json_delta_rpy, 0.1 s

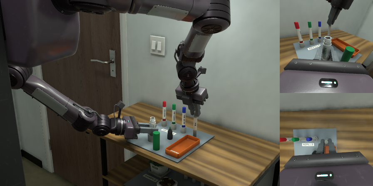R 584 -280 118, 39 -4 -92, -11 -99 0, 13. L 486 -151 57, 67 -72 -18, -73 -68 -1, 23. Base. Camera -541 -726 639, 80 50 -34, 52 -85 -1

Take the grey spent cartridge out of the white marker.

{"right": {"grip": 0.30}, "left": {"grip": 0.00}}
